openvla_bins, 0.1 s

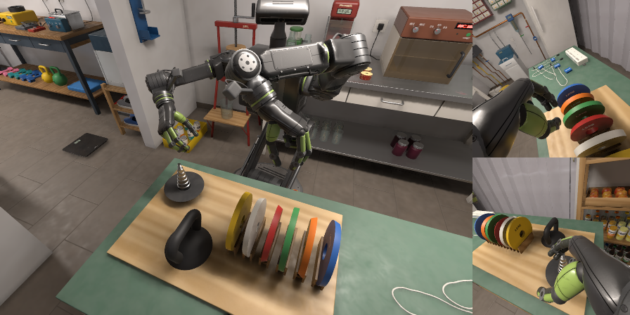R -149 -56 748, 66 67 33, -28 64 -72, 62, tips 15 8 124, 23 85 125, 6 85 125, -10 41 65, -21 39 60. L 111 11 521, 4 90 42, -92 -13 37, 19, tips 15 -30 124, 23 -64 125, 6 -64 126, -10 -40 67, -21 -39 60. Base. Camera 637, -1 -74 -67

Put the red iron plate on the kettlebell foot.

145 122 131 127 133 124 166 128 128 128 128 128 128 128 128 128 128 128 128 128 128 128 127 134 128 128 128 128 51 128 128 128 128 128 128 128 128 128 128 128 128 128 128 128 128 128 128
